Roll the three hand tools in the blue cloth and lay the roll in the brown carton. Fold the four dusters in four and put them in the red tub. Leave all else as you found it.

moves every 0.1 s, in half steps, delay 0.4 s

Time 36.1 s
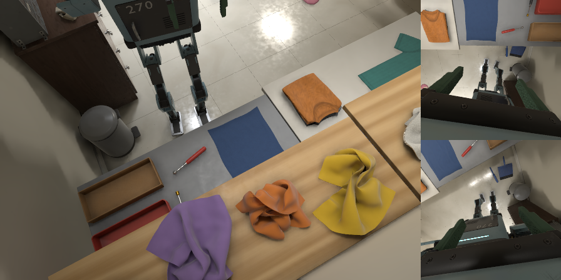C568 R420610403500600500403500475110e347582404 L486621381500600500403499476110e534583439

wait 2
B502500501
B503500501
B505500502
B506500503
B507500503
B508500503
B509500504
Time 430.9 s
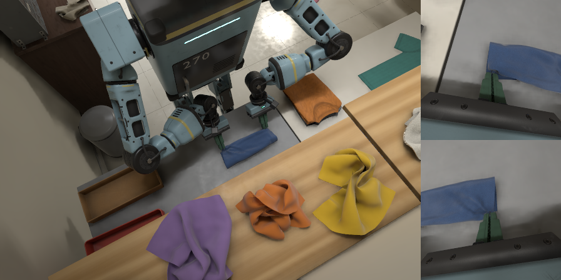C568 R497758345526582449411500454002e431697318 L544757366524584452411499455002e601692419

R504502495 L502504494494500498500
R503502497
R503502497 L501502498498500499500
hold
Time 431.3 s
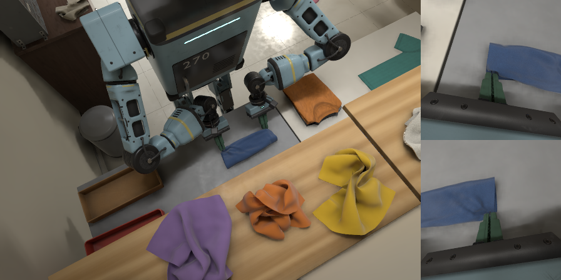C568 R498759345527581448411500455002e431697318 L544758366526582449411500455002e600693419

L500500500
hold
R498500499500500500520 L500500500500500500520
hold
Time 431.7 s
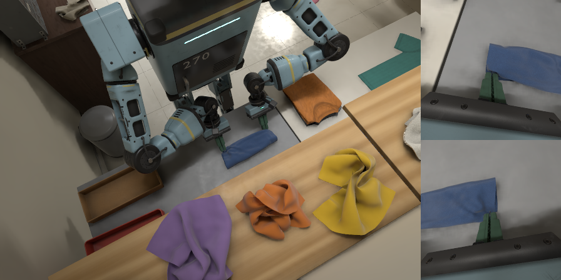C568 R498759344527580447411500455002e432697318 L545759365527580446411500455002e600694419

L500500500
hold
hold
hold
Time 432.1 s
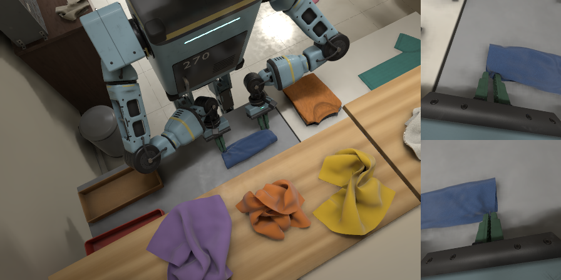C568 R498759344527580447411500455004e432697318 L545759365527580446411500455012e600694419

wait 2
R499494504e505496497 L499494504
R496488507e505494497 L496490507502500501500
R496488507503500500500 L498488509
R496488507 L498488509502500501500
R495488509502500501500 L496488507
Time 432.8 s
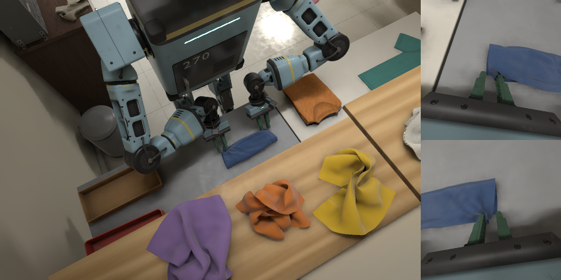C568 R498759344527580447411500455022e432697318 L545759365527580446411500455022e600694419

R495488509502500501500 L496488507503500500500
R496488507503500503500 L496488507e502494494
R496488507 L496488507502500501500e504494495
R499492504
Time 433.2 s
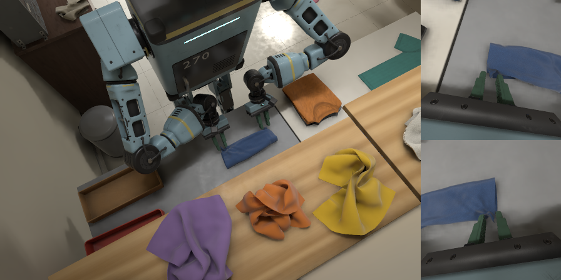C568 R497756346527581448411500454022e432696318 L544756367526581447411499455022e601693420

hold
hold
hold
R503490500504488508540 L506490505506510500500
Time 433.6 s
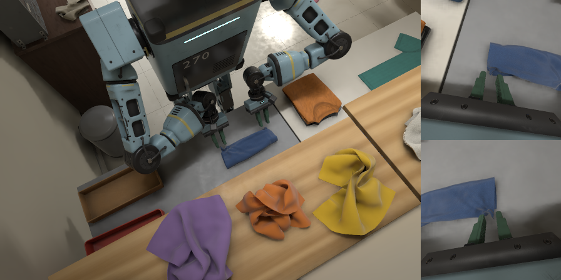C568 R496754347526582449411500454022e432696317 L543753369525582448411500455022e601692420

R506480502506478515540 L511480509511522499500
R509476502506474518540 L515478510513526500500
R509478502507472519540e519466474 L515480510513526500500
R510480501507472519537e521464475 L514480509513526500500
R510482501507474519500e518468481 L512482507513526500500
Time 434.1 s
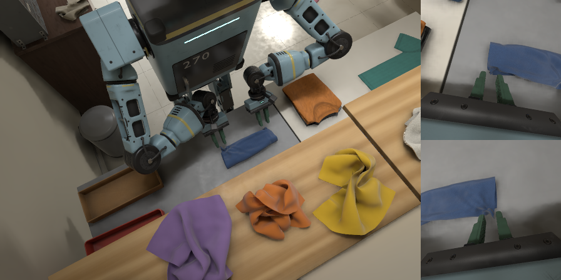C568 R496753348526582450412499453022e432695317 L543753369525582449410500456022e602691420

R510484501507474519500e518468484 L513484506513526500500
R511486499507472519500e518470484 L514486509513526500500
R513490500506472518500e522472487 L514490509513526500500
R513494500506474518500 L512494507511526499500
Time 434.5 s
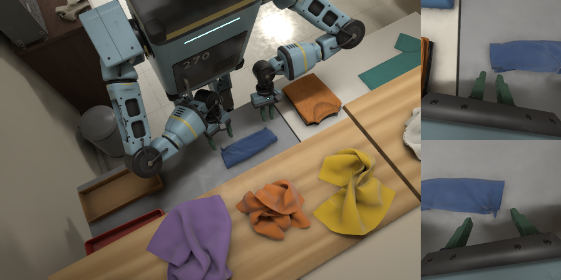C568 R498748348524588459424490436079e436688311 L546748371516587453403504475022e609682422

R514498499506472515500 L510498506508528499500
R517500499508470512500 L512500505506528502500
R518500500507470511500 L512500502505528504500e514464517
R518500500505470509500 L513500500502528504500e513464516
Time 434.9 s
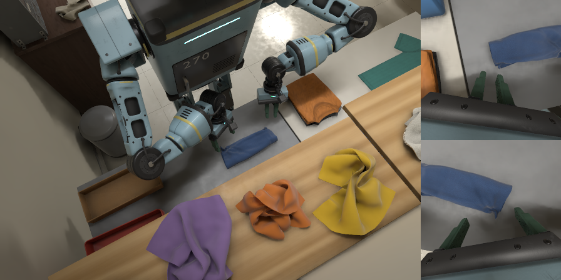C568 R501745348517593469443484419095e440682308 L550745373506591460400505498022e614672425

R520502498506468508500 L513500500502528504500
R521502497508468509500 L513500500502530504500
R523500498506468508500 L514500496502530504500
R524500499506468508500 L514502496502528504500
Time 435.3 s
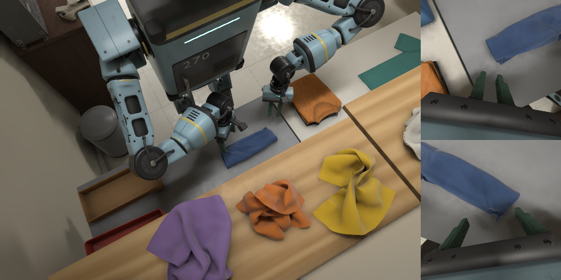C568 R504744348514596476462483409095e444677306 L552744374498593464401504516022e617665428

R525502498506470508500 L514502496502528504500
R525504495505470509500e527478499 L514500496502530504500
R527504496505468509500 L515500494502530504500e503486505
R527504496508468509500 L516500493502528504500e501494508
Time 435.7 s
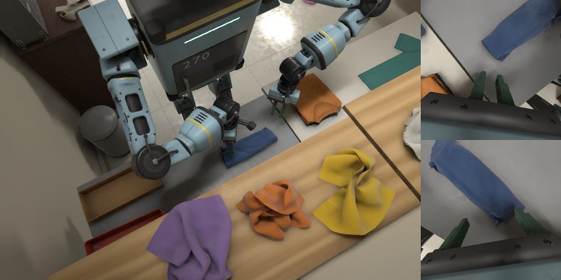C568 R509744347512598484486486402095e447672305 L555744374487593467408501538022e619659431

R528504498508468509500 L515500492502528504500e500494503
R529502496506468508500 L515500489502530504500e501490496
R529506496506468508500 L516502490503530503500e501494490
R528506495506472508500 L515500492500528503500e500498494
